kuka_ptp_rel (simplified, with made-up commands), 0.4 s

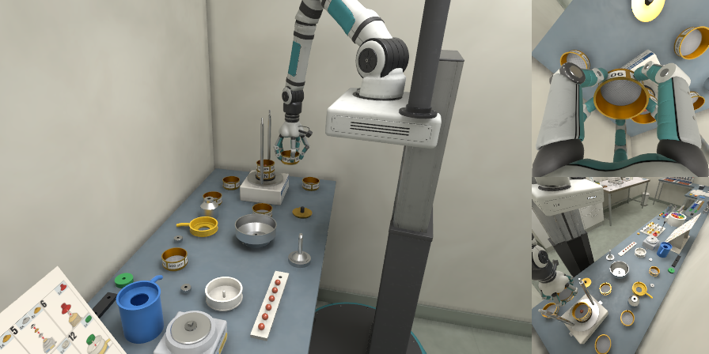R joints 34 48 120 0 12 -42, 401 -230 196, 0 0 -100, 99 15 0, 74, tips 0 -43 147, 43 -13 146, 27 38 147, -27 37 147, -42 -13 146. Torso joints 918. Base. Camera -49 1170 749, 34 -85 -41, -93 -38 1

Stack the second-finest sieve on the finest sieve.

PTP_REL {A1 -6.11, A2 3.64, A3 -10.71, A4 -0.04, A5 7.05, A6 6.16}
GRIP(59.3)
